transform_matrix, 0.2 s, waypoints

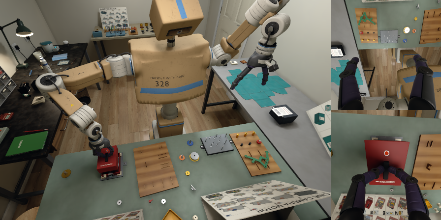R 306 -411 132, -1 0 -100, 0 100 0, 7, tips 0 -12 145, 0 12 146. L 299 282 478, 0 0 -100, 0 -100 0, 126, tips 0 75 146, 0 -74 147. Base. Camera 773 -179 888, -69 13 -71, 20 98 -1
right matrix: -1.000 0.001 -0.006 0.306 0.001 1.000 0.004 -0.411 0.006 0.004 -1.000 0.132; gripper: 0.007; thumb: 0.000 -0.012 0.145; index: 0.000 0.012 0.146
left matrix: 1.000 0.000 -0.002 0.299 0.000 -1.000 -0.001 0.282 -0.002 0.001 -1.000 0.478; gripper: 0.126; thumb: 0.000 0.075 0.146; index: 0.000 -0.074 0.147
base: 0.000 0.000 0.000

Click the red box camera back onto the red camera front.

right matrix: -1.000 0.001 -0.005 0.305 0.001 1.000 0.004 -0.410 0.005 0.004 -1.000 0.126; gripper: 0.000; thumb: 0.000 0.012 0.132; index: 0.000 -0.023 0.124
left matrix: 1.000 0.000 -0.002 0.298 0.000 -1.000 -0.002 0.282 -0.002 0.002 -1.000 0.478
